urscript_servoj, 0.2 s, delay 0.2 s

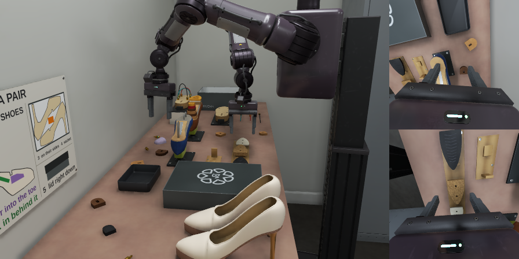R joints 106 15 -121 132 -60 -5 -79, 273 -54 111, 0 0 -100, 99 17 0, 76. L joints 114 14 -125 81 -68 25 57, 554 114 202, 1 7 -100, 99 -13 0, 68. Torso joints 766. Base. Camera 31 1198 507, 32 -90 -29, -94 -33 -2
servoj([1.8557, 0.2644, -2.1055, 2.2981, -1.0478, -0.0804, -1.3751]) # right
rq_move(79) # right
servoj([1.9928, 0.2507, -2.1882, 1.4134, -1.1932, 0.4374, 0.9867]) # left
rq_move(97) # left
set_torso([0.766])
set_base([0.000, 0.000, 0.0000])

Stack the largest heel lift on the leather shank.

servoj([1.7686, 0.1914, -2.1561, 2.2236, -1.0114, -0.1619, -1.3837]) # right
servoj([1.8191, 0.1696, -2.2622, 1.1663, -1.1136, 0.2723, 0.3404]) # left
set_base([0.000, 0.000, 0.0001])
